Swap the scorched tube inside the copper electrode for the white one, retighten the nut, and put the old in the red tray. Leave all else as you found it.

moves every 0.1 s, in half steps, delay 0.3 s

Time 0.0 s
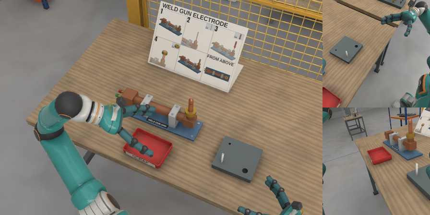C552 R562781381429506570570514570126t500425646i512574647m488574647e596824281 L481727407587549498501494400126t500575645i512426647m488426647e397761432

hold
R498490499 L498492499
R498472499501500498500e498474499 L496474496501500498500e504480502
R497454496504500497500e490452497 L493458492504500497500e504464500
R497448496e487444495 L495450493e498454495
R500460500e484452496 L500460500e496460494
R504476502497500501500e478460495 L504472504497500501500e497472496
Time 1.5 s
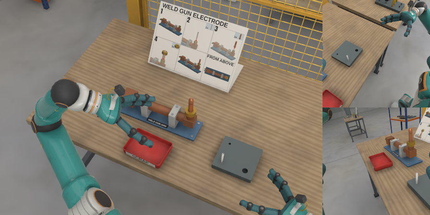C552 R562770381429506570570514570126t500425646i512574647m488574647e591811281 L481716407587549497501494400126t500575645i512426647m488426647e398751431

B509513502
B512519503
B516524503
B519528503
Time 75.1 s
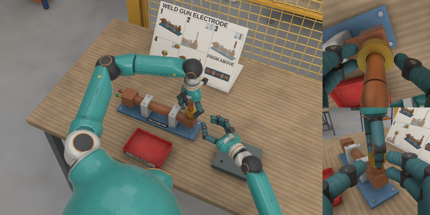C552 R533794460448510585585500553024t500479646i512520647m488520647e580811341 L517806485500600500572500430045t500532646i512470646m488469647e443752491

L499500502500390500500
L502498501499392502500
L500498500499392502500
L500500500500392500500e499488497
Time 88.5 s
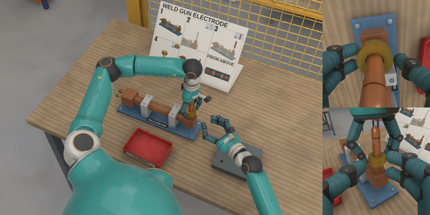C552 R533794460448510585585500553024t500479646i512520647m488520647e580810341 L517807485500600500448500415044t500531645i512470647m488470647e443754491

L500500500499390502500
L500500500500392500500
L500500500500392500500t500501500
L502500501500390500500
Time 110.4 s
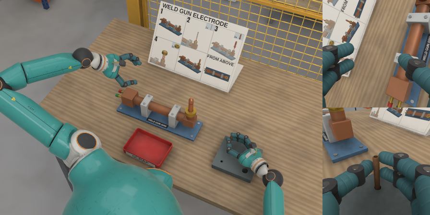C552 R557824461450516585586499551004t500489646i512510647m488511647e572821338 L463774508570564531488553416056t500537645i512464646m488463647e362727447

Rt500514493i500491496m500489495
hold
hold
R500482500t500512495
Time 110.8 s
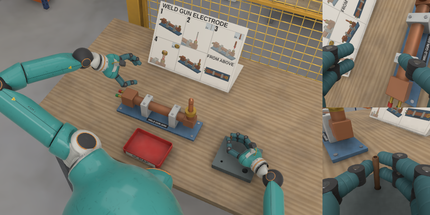C552 R557824461450516585586499551003t500490645i512509646m488510647e572821338 L463774508570564531488553416056t500537645i512464646m488463647e362727447

R497462501m500489495
R486448502496498498500
R468446502489498495500
R443458502482496487500i500494498m500494498
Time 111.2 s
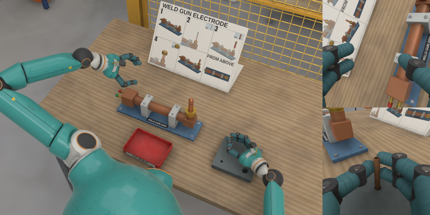C552 R557821461450516585586499551001t500491645i512509646m488510647e574819338 L463774508570564531488553416056t500537645i512464646m488463647e362727447

R419472504474494480500t500506497
R427484503477496484500m500494498
R466492501487498494500t500507497 L500500500
R494500499i500494498
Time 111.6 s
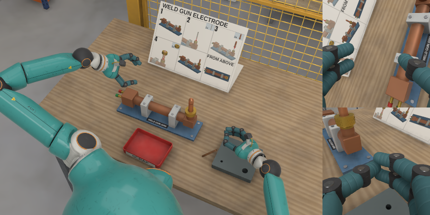C552 R550812462449525582585499553000t500497643i512505645m488504644e580811339 L463774507570564531488554416056t500537645i512464646m488463647e362727447

hold
Rt500503499i500497499m500497499
Rt500498501i500501500m500501501
hold
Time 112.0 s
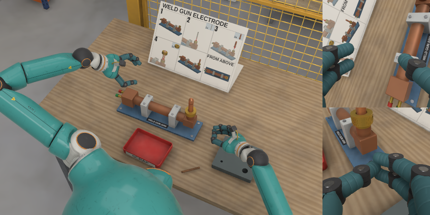C552 R540810462450538578584498555000t500497643i512504645m488504645e585803344 L463774508570564531488553416056t500537645i512464646m488463647e362727447

hold
Rm500499500
hold
hold
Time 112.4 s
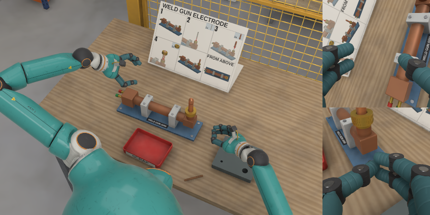C552 R540810462450537578584498555000t500495644i512505645m488505646e585803344 L463774507570564531488553416056t500537645i512464646m488463647e362727447

hold
hold
hold
hold
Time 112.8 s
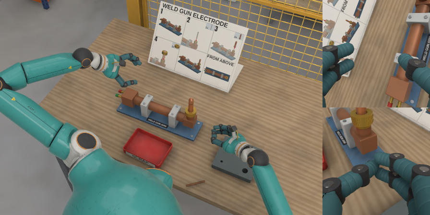C552 R540810462450537578584498555000t500495644i512505645m488505646e585803344 L463774507570564531488553416056t500537645i512464646m488463647e362727447

hold
hold
hold
Ri500500501m500501500
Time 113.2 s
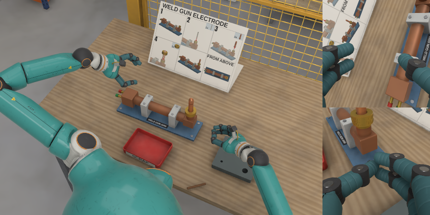C552 R540810462450537578584498555000t500495644i512505645m488505646e585803344 L463774507570564531488553416056t500537645i512464646m488463647e362727447

Rt500489505i500510504m500511504
Rt500469509i500529507m500532507
Rt500449506i500552504m500555504
Rt500443499i500557499m500558498
Rt500461495
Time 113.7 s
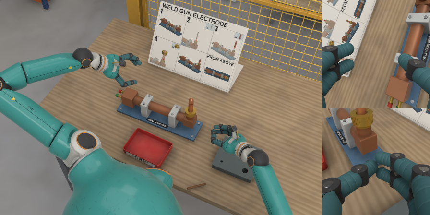C552 R540810462450537578584498555002t500490646i512509648m488509648e585803344 L463774507570564531488553416056t500537645i512464646m488463647e362727447

Rt500476494i500525494m500523494
Rt500487495
hold
R499500497499498497500t500502498i500497499m500497499
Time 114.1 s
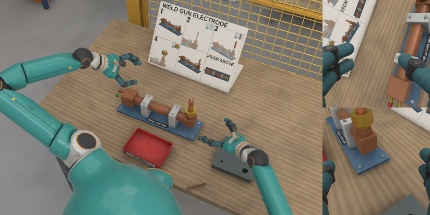C552 R540810462450537578584498555117t500433649i512567650m488568649e585803344 L463774507570564531488553416056t500537645i512464646m488463647e362727447

R497500492496494494500t500512500i500489500m500489500
R494500486495488488500i500489500m500489500
R491500478494482481500t500512500i500489500m500489500
R489500472491478478500t500508499i500490499m500490499
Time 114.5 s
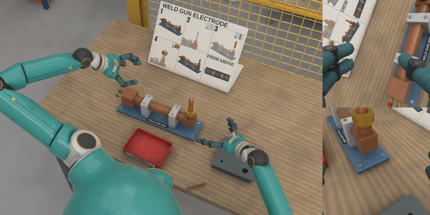C552 R540810461449539577583497556126t500427646i512571647m488571647e585803344 L463774507570564531488553416056t500537645i512464646m488463647e362727447

R488500471488476474500i500490499m500490499
R486500470488476474500t500505500i500489500m500489500
R487500469488476474500t500505500i500488498m500488499
R487500469488476474500t500507500i500487494m500487495
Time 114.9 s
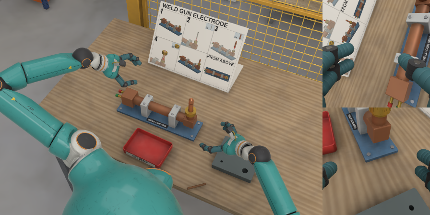C552 R538810455446553565571488569096t500442645i512555647m488555647e588796346 L463774507570564531488553416056t500537645i512464646m488463647e362727447

R488500471488476474500t500508500i500487490m500488491
R486502470488476474500t500509500i500487486m500487485
R486500470488476474500t500509496i500489489m500489488
R486500470488476476500t500509493i500490493m500490492
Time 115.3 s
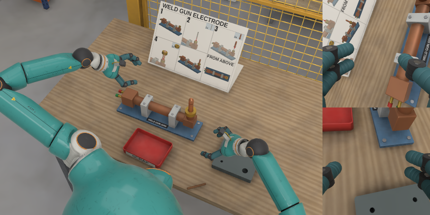C552 R535811448447568551554481582074t500449645i512539641m488540642e590788349 L463774507570564531488553416056t500537645i512464646m488463647e362727447

R486500470488476476500t500509490i500490498m500490498
R486502470488476474500t500512487i500494500m500489500
R486500470490476475500t500511490i500495500m500495500
R484500470490476475500t500509494i500495500m500495500
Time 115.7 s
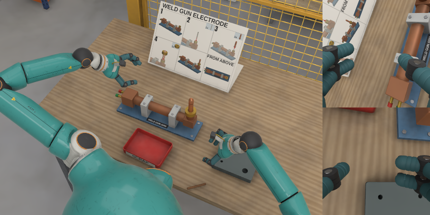C552 R532811441453580537537480591052t500459641i512528631m488528631e591783353 L463774507570564531488553416056t500537645i512464646m488463647e362727447

R484502470488476474500t500506498
R484502470488476474500t500505500
R484500470488476474500t500508500
R484500470488476474500t500504499i500499499m500499499
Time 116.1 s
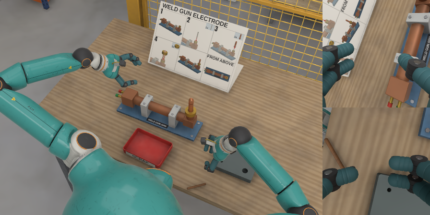C552 R529812433467592522513482597031t500472629i512520631m488520631e591775361 L463774507570564531488553416056t500537645i512464646m488463647e362727447

R486502470488476474500t500504500i500500499
R486502470488476476500t500501499i500498499m500498499
R485504472489476477500t500503499i500496499m500496499
R486508475491480478500t500501499i500499500m500499500
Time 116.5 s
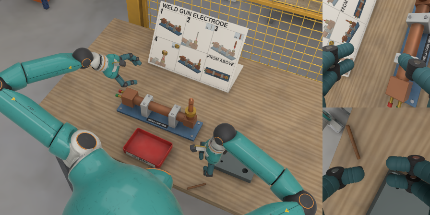C552 R526813426483598509492489599023t500478629i512519630m488519630e588770369 L463774507570564531488553416056t500537645i512464646m488463647e362727447

R489518481492486485500t500501501i500501501m500502501
R492530489495492493500
R496540494497496496500t500500501i500502501
R499544497m500501500
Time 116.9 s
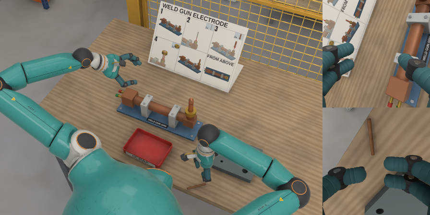C552 R523815420498600501476499597020t500480628i512517630m488517630e585767376 L463774507570564531488553416056t500537645i512464646m488463647e362727447

R500544500
R500536500
R500520500
R500506500
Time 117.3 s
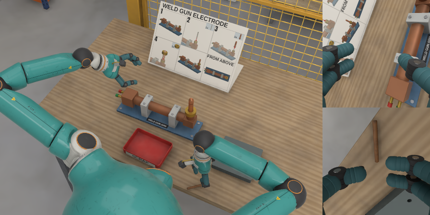C552 R523823420500600499474501597022t500480630i512518631m488519631e584771377 L463774507570564531488553416056t500537645i512464646m488463647e362727447

hold
hold
R498516499
R495532497
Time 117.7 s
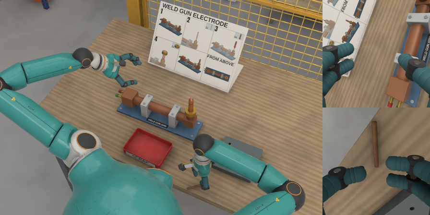C552 R523827420500600500474500597022t500480630i512519631m488519631e584774376 L463774507570564531488553416056t500537645i512464646m488463647e362727447

R495536497
R496532498
R498528499
R500524500
R500514500
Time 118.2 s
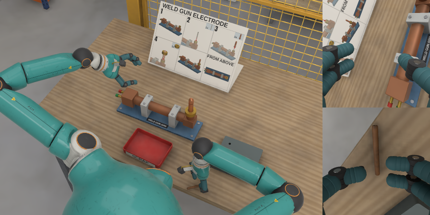C552 R522832419500600500474500597022t500480630i512519631m488519631e583777376 L463774507570564531488553416056t500537645i512464646m488463647e362727447

hold
hold
hold
R500504500
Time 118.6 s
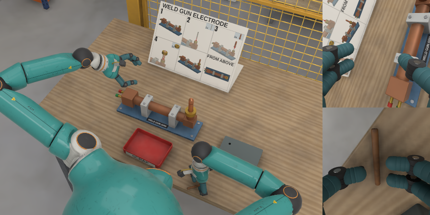C552 R522838419500600500475500597022t500480630i512519631m488519631e583780375 L463774507570564531488553416056t500537645i512464646m488463647e362727447

R500510500
R500512500
R500512500e500498500
R500510500
R500510500
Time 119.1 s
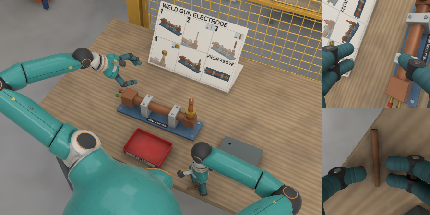C552 R522839419500600500474500597022t500480630i512519631m488519631e583781375 L463774507570564531488553416056t500537645i512464646m488463647e362727447

R498512499
R501500498
R501498498i500501501
hold
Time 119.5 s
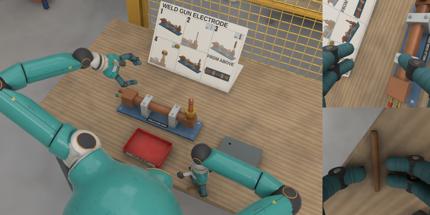C552 R522840419500600500474500597021t500480629i512518630m488519630e582781375 L463774507570564531488554416056t500537645i512464646m488463647e362727447

hold
hold
hold
Rt500505500i500495500m500495500
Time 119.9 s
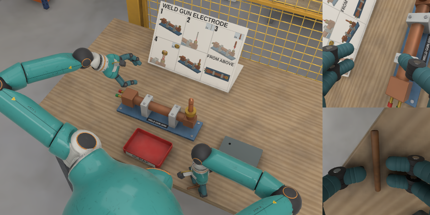C552 R522840419500600500475500597022t500480629i512519630m488519630e583781375 L463774507570564531488553416056t500537645i512464646m488463647e362727447

hold
Rt500505500i500495500
Rt500503500i500495500m500495500
Rt500503500i500495500m500495500
Ri500495500m500495500
Rt500503500i500495500m500495500
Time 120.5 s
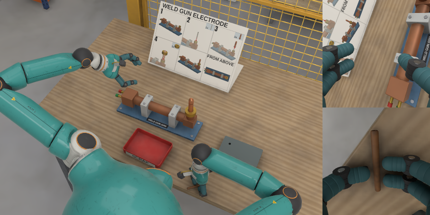C552 R522840419500600500475500597012t500485629i512514631m488514630e583781375 L463774507570564531488553416056t500537645i512464646m488463647e362727447

Rt500504500i500495500m500495500
R500502500t500504500i500495500m500495500
Rt500500499i500499499m500500499
Rt500502498i500498499m500499499
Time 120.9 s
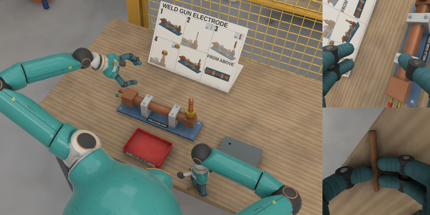C552 R522840419500600500475500597004t500488630i512508631m488509631e583781375 L463774507570564531488553416056t500537645i512464646m488463647e362727447

Ri500498498m500498498
Rt500504498
Ri500497499
hold
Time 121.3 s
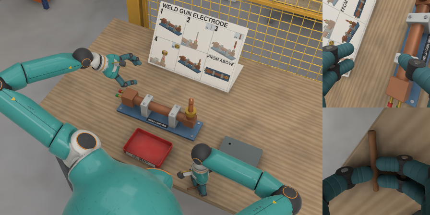C552 R522840419500600500475500597003t500488629i512508631m488508630e583781375 L463774507570564531488553416056t500537645i512464646m488463647e362727447

hold
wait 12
R500494500501498498500
R500488500
R499484502
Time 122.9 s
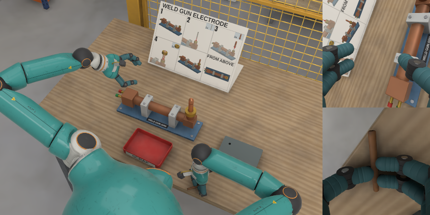C552 R522840419500600500475500597002t500488629i512508630m488508630e583781375 L463774507570564531488553416056t500537645i512464646m488463647e362727447

R499482502
R496476507
R495468515502500501500
R491462522
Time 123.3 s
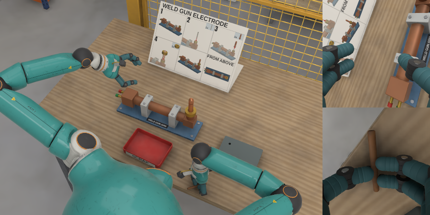C552 R522838419501600500474500596002t500488629i512508631m488508630e583779376 L463774507570564531488553416056t500537645i512464646m488463647e362727447

R489458526
R492462525
R495472518 L500500500
R497484510
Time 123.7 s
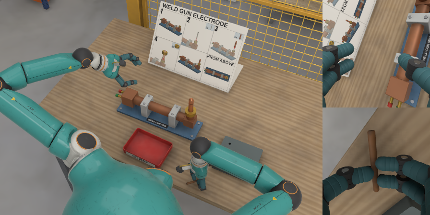C552 R521832422500600501474499596002t500488629i512508631m488508630e582776378 L463774507570564531488553416056t500537645i512464646m488463647e362727447

hold
hold
hold
R485498512500498500500
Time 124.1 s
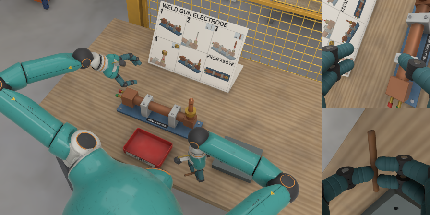C552 R519825426500600501474499596002t500488629i512508631m488508630e580772382 L463774507570564531488553416056t500537645i512464646m488463647e362727447

R466494528500494500500
R450490542500490500500
R439488550500488500500
R433490553500488500500
R433494553500488500500
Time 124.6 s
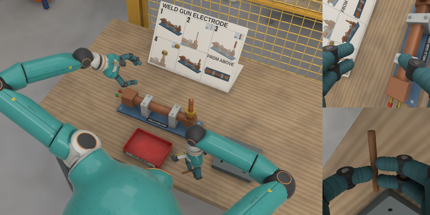C552 R516824429500600501472499596002t500488629i512508631m488508630e577772386 L463774507570564531488554416056t500537645i512464646m488463647e362727447

R435500554502488501500
R435504554502490501500
R435508554503490499500t500502499i500497498
R433514553503490499500
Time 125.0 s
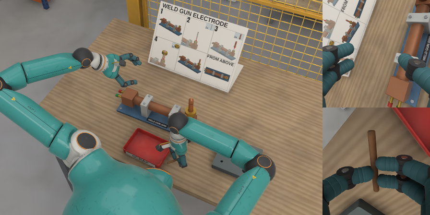C552 R501822440500600500463500593002t500488629i512508631m488508630e563770399 L463774507570564531488553416056t500537645i512464646m488463647e362727447

R435516553500490500500
R442514549500492500500
R454510537502494501500
R468508524502494501500e462494512
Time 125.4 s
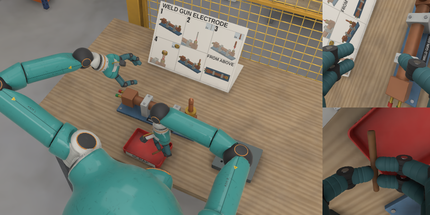C552 R486824452500600500456500590002t500488629i512507631m488508630e547770408 L463774507570564531488553416056t500537645i512464646m488463647e362727447

R485504512e481492506
R496500504
hold
hold
